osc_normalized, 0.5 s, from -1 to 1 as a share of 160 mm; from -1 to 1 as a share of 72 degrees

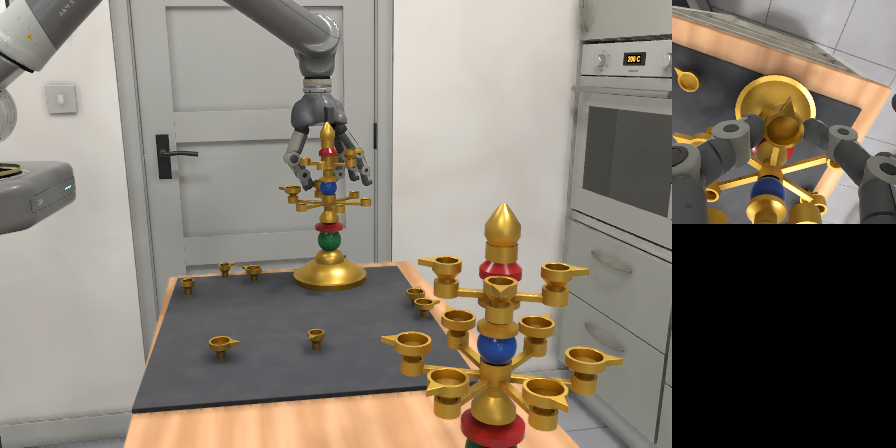R 639 217 204, 0 0 -100, 93 37 0, 29, tips 0 -27 176, 30 94 176, 0 24 178, -30 95 176. Base. Camera 616 -1077 438, 4 97 -25, 100 -5 -2

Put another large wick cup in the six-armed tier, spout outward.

[0.000, 0.001, -0.008, 0.000, 0.000, 0.000, 0.53, 0.000, -0.066, 0.011, 0.000, 0.000, 0.000, 0.000, 0.093, 0.022, 0.000, 0.000, 0.000, 0.000, 0.000, 0.000]
